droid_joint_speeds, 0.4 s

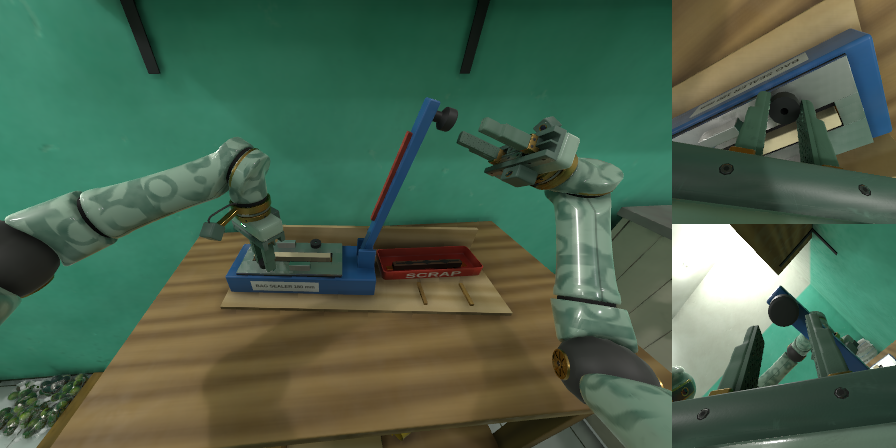R joints 63 20 6 81 -88 96 -39, 580 -216 351, 9 93 37, 82 14 -55, 40. L joints 101 33 -80 91 -134 124 155, 548 160 97, 0 0 -100, 65 76 0, 26. Torso joints 241. Base. Head 1 34. Camera 197 2 434, 83 2 -56, 2 -100 0

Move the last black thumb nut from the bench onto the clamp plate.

[0.00, 0.00, 0.00, 0.00, 0.00, 0.00, 0.00, 0.64, -0.01, 0.00, 0.00, -0.01, 0.00, -0.01, 0.00, 1.00, 0.000, 0.000, 0.000, 0.000, 0.00, 0.00]
